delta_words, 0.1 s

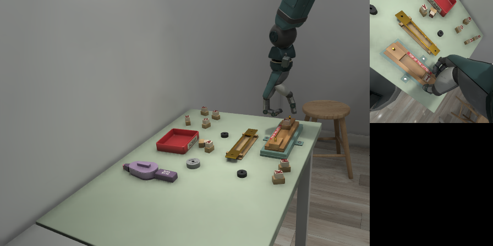R 284 393 948, 51 82 -25, -71 57 41, 24, tips 15 31 124, 23 69 98, 5 71 104. Base. Camera 473, -4 39 92, 100 10 0

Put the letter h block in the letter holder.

R left 20 up 16 away 17 tipnear 1 cw 19 tipleft 1t500500500i500500500m500500500 B500500500
